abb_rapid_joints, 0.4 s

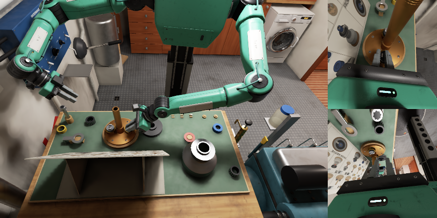R joints 13 78 -21 94 -63 84 -94, 461 -479 1099, -8 63 -77, -99 -13 0, 20. L joints 68 5 -103 84 -115 28 5, 513 -236 983, 9 -71 -70, -99 -14 1, 13. Torso joints 835. Base. Camera 980 -78 1685, -65 0 -76, -7 100 6
T_ROB_R: MoveAbsJ [12.9,77.8,-21.0,93.8,-62.8,84.4,-94.0], vmax, fine, tool0;
T_ROB_R: g_MoveTo 19.8;
T_ROB_L: MoveAbsJ [67.8,4.9,-103.0,84.0,-115.0,27.8,5.3], vmax, fine, tool0;
T_ROB_L: g_MoveTo 12.8;
Set_torso [835.1];
Set_base [0.0,0.0,0.0];

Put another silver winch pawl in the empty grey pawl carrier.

T_ROB_R: MoveAbsJ [13.0,77.8,-21.0,93.8,-62.8,84.4,-94.0], vmax, fine, tool0;
T_ROB_L: MoveAbsJ [68.9,6.5,-102.9,86.5,-115.1,28.3,6.3], vmax, fine, tool0;
T_ROB_L: g_MoveTo 16.9;
